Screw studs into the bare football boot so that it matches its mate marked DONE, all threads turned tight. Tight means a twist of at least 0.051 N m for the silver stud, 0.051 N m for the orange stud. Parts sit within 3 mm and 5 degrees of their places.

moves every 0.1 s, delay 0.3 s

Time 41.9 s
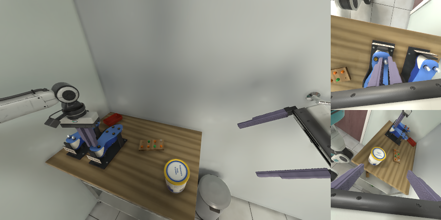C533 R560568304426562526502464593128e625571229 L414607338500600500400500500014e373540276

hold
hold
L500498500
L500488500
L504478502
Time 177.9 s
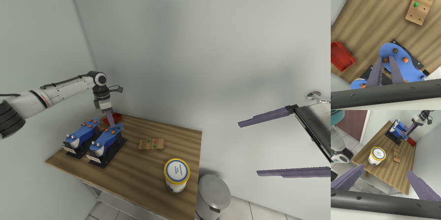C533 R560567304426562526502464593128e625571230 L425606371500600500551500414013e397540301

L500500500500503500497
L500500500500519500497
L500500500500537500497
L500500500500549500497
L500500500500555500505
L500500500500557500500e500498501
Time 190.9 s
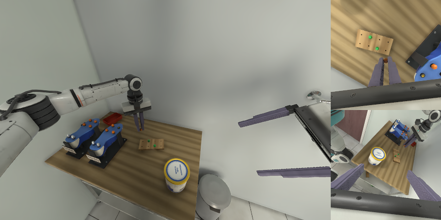C533 R560567304426562526502464593128e625571230 L464607365500600501415500448012e414541310

L475489502500453501500
L474489502500453500500e486494493
L472488502500454500500e485493492
L470489502500456500500e485493491
L469491503500460501500
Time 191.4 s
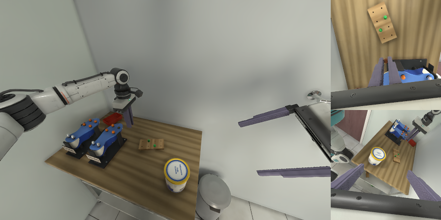C533 R560567304426562526502464593128e625572230 L451601366500600500488500401012e406540307

L475495503500474501500
L484501502500488500500
L492503500500495500500
L497501500
hold
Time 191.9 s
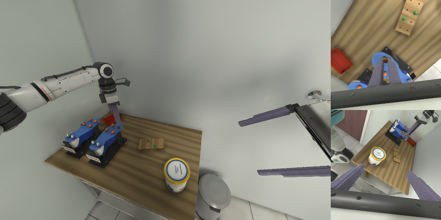C533 R560566304426562526502464593128e625571230 L436596367500600500553500415012e399536303

hold
L500507500
L500513500
L500514500
L500512500
L500509501
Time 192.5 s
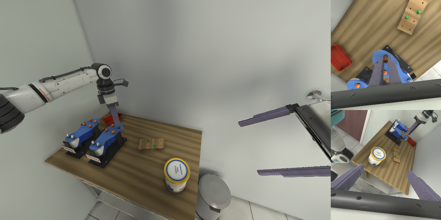C533 R560566304426562526502464593128e625571230 L434598367500600500555500417012e398537302

L500507501
L500505500
L500504500
hold
hold
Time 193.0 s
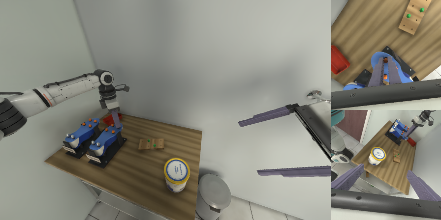C533 R560566304426562526502464593128e625571230 L434604367500600500555500417012e398540302

L500501500500519500500
L500500500500540500500
L500500500500549500500e499498499
L500500500500552500500
L500500500500554500500
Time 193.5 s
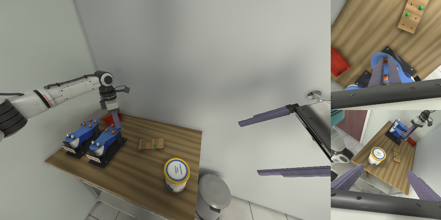C533 R560566304426562526502464593128e625571230 L434605368500600500545500411012e398540302

L500500500500555500500
L500500500500555500500e499497500
L500500500500555500500
L500500500500554500500
L500500500500554500500
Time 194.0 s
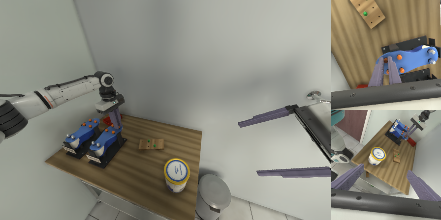C533 R560567304426562526502464593128e625572230 L434605367500600500448500414012e397541302

L500500500500555500500
L501500500500555500500e500497501
L501500500500555500500
L500500500500555500500
L500500500500554500500
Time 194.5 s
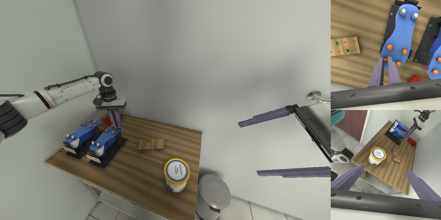C533 R560567304426562526502464593128e625572230 L434605367500600500400500502012e397541302

L500500500500554500500
L500500500500555500500e500498501
L500500500500555500500
L500500500500555500500
L500500500500555500500
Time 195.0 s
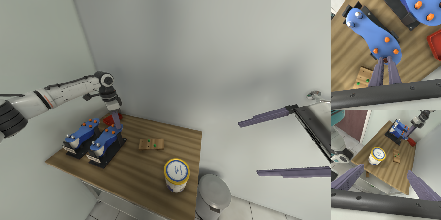C533 R560567304426562526502464593128e625572230 L434605367500600500452500588012e397541302

L500500500500554500500e499497500
L500500500500554500500
L500500500500555500500
L500500500500555500500
L500500500500555500500e499498500
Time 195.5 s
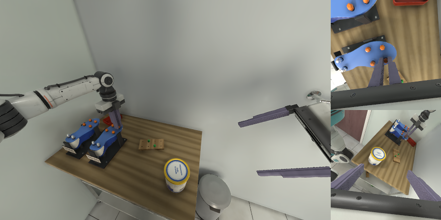C533 R560567304426562526502464593128e625571230 L434605367500600500553500585012e397540302

L500500500500551500500
L500500500500531500500
L500500500500510500500
hold
hold
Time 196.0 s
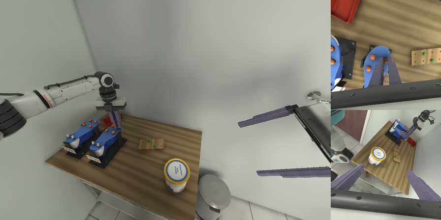C533 R560567304426562526502464593128e625572230 L434605367500600500600500498012e397540302

L500500500500500500510
L500500500500500500508
hold
hold
L500500500500490500500
L500500500500471500500
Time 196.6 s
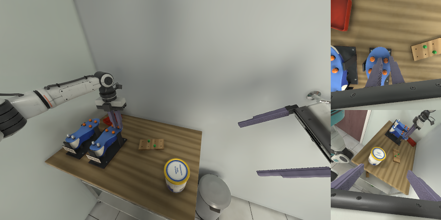C533 R560567304426562526502464593128e625572230 L434605367500600500599500489022e397540302

L500500500500456500500
L500500500500447500500e500499501
L500500500500443500500
L500499500500443500500
L500499500500443500500e500498501
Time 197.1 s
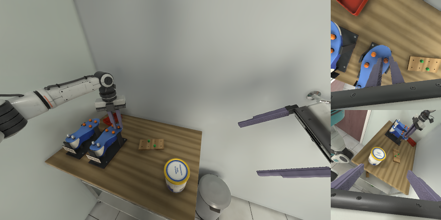C533 R560567304426562526502464593128e625572230 L434605367500600500593500538020e397541302

L500500500500442500500
L500500500500442500500
L500500500500442500500
L500500500499442500500e500498500
L500500499499443500500
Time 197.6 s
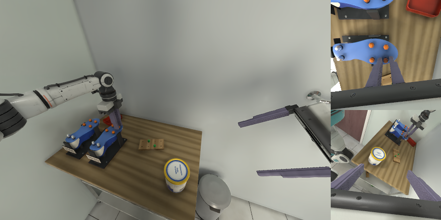C533 R560567304426562526502464593128e625572230 L434605368500600500507500600020e397540302

L500500500500443500500
L500500500500442500500
L500500500500442500500e499498500
L500500500500443500500
L500500500500443500500
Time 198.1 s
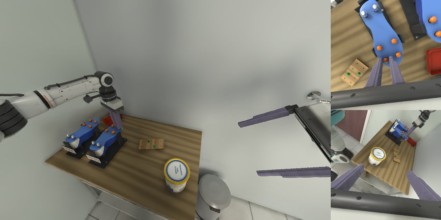C533 R560567304426562526502464593128e625572230 L434605367500600500414500551020e397541302

L500500500500442500500
L500500500500442500500e500498501
L500500500500442500500
L500500500500442500500
L500501500500443500500
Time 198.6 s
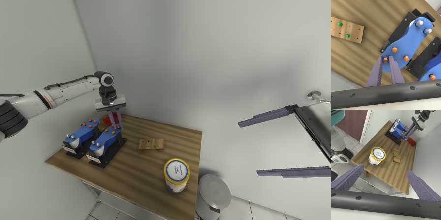C533 R560567304426562526502464593128e625572230 L434605367500600500416500446020e397541302

L500501500500443500500e499499499
L500500500500442500500
L500499500500455500500
L500500500500479500500
L500500500
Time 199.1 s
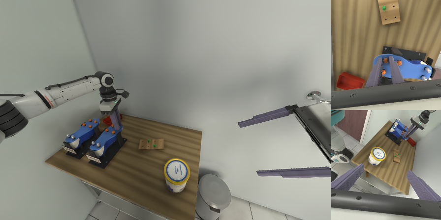C533 R560567304426562526502464593128e625572230 L434605367500600500511500401020e398541302

hold
hold
L500500500500501500489
hold
hold
hold
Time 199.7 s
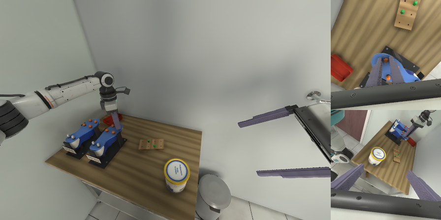C533 R560567304426562526502464593128e625572230 L434605367500600500540500408020e398541302

hold
L500500500500500500497
L500500500500510500497
L500500500500529500497
L500500500500544500497e499497500
L500500500500552500505
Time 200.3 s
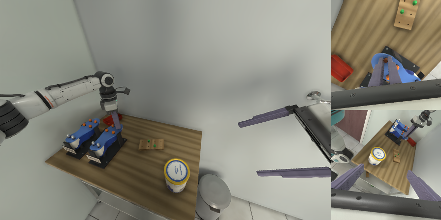C533 R560567304426562526502464593128e625572230 L434605367500600500538500407012e398541302

L500500500500556500500
L500500500500558500500
L500500500500558500500e499498500
L500500500500557500500
L500500500500557500500
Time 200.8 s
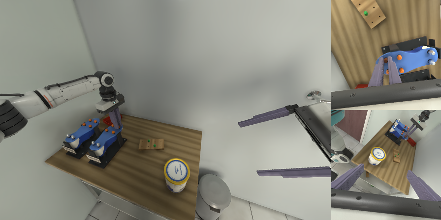C533 R560567304426562526502464593128e625571230 L434605367500600500449500414012e398541302

L500500500500558500500
L500500500500558500500e500498501
L500500500500558500500
L500500500500558500500
L500500500500557500500
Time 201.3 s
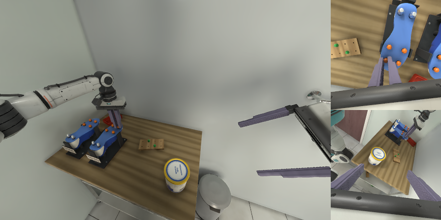C533 R560567304426562526502464593128e625572230 L434605367500600500400500507012e397541302

L500500500500557500500e500498501
L500500500500558500500
L500500500500558501500
L500500500500558501500
L500500500500557500500e500498501
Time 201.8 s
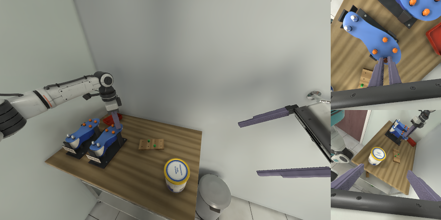C533 R560567304426562526502464593128e625572230 L434605367500600500462500593012e397540302

L500500500500557500500
L500500500500558500500
L500500500500558500500
L500500500500558500500e500498501
L500500500500558500500
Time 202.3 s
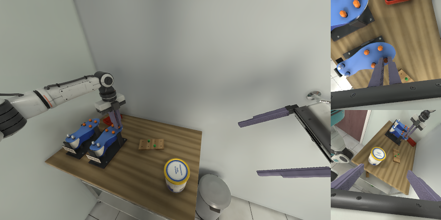C533 R560567304426562526502464593128e625572230 L434605367500600500566500575012e397540302

L500500500500544500500
L500500500500520500500
L500500500500505500500
hold
hold
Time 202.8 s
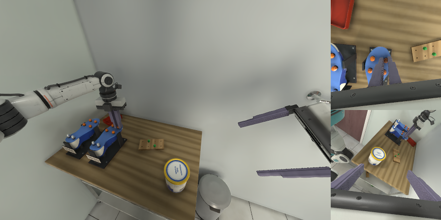C533 R560567304426562526502464593128e625572230 L434605367500600500600500490012e397540302

L500500500500500500510
L500500500500500500508
hold
hold
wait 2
L500500500500489500500
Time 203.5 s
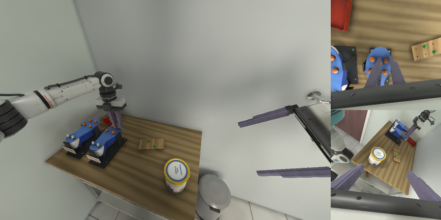C533 R560567304426562526502464593128e625572230 L434605367500600500599500488022e398541302

L500500500500471500500
L500500500500456500500e499498500
L500500500500447500500
L500500500500444500500
L500500500500443500500
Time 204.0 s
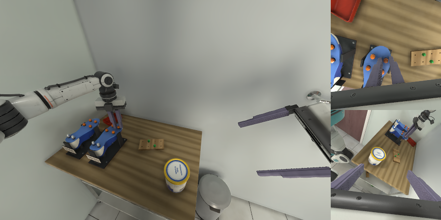C533 R560567304426562526502464593128e625572230 L434605367500600500598500518020e398541302

L500500500500442500500e500498501
L500500500500442500500
L500500500500442500500
L500500500500442500500
Re500501500 L500500500500443500500e501498501
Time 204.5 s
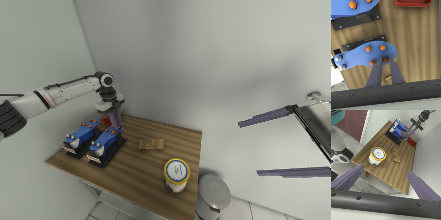C533 R560567304426562526502464593128e625572230 L434605367500600500529500596020e397541302

L500500500500443500500
L500500500500442500500
L500500500499442500500e501499501
L500500500499443500500
L500500500500443500500
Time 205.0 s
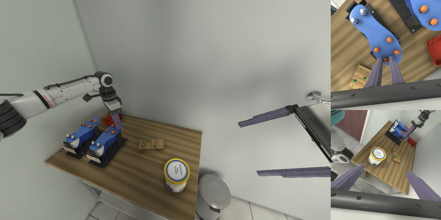C533 R560567304426562526502464593128e625572230 L434605368500600501427500569020e397540302

L500500500501442500500
L500500500500442500500e499498500
L500500500500442500500
L500500500500443500500
L500500500500443500500
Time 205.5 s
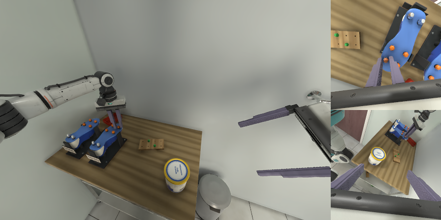C533 R560567304426562526502464593128e625572230 L434605367500600500406500465020e397541302

L500500500500442500500e500499500
L500500500500442500500
L500500500500442500500
L500501500500456500500
L500500500501480500500
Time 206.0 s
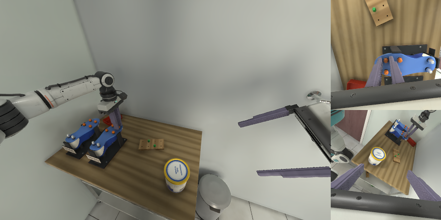C533 R560567304426562526502464593128e625572230 L434605368500600500489500401020e398541302

L500499500501495500500
hold
L500500500
L500500500500500500489
hold
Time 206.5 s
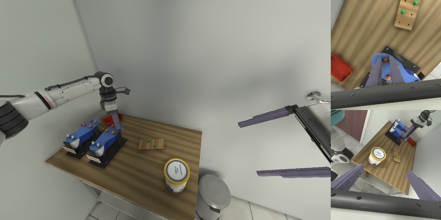C533 R560567304426562526502464593128e625572230 L434605368500600500540500408020e398542302

hold
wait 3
L500500500500511500500e500496501
L500500500500529500497
L500500500500544500497
L500500500500553500497
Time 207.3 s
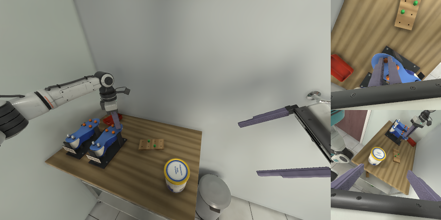C533 R560567304426562526502464593128e625572230 L434605368500600500538500408012e397542302

L500500500500557500505
L500500500500557500500e500497501
L500500500500557500500
L500500500500558500500
L500500500500558500500
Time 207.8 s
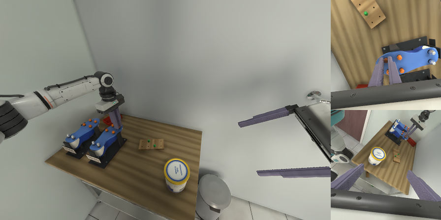C533 R560567304426562526502464593128e625572230 L434605367500600500449500414012e397541302

L500500500500557501500e500497501
L500500500500557501500
L500500500500558500500
L500500500500558500500
L500500500500558500500
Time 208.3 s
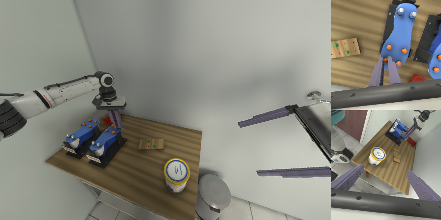C533 R560567304426562526502464593128e625572230 L434605367500600500400500507012e397540302

L500500500500558500500e500497501
L500500500500557500500
L500500500500557500500
L500500500500558500500
L500500500500558500500e499498500
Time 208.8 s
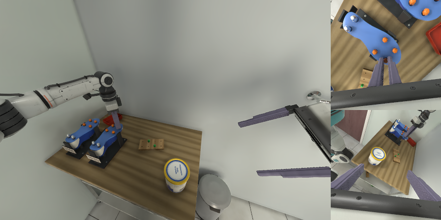C533 R560567304426562526502464593128e625572230 L434605367500600500462500593012e397540302

L500500500500558500500
L500500500500558500500
L500500500500557500500
L500500500500557500500e499498500
L500500500500558500500
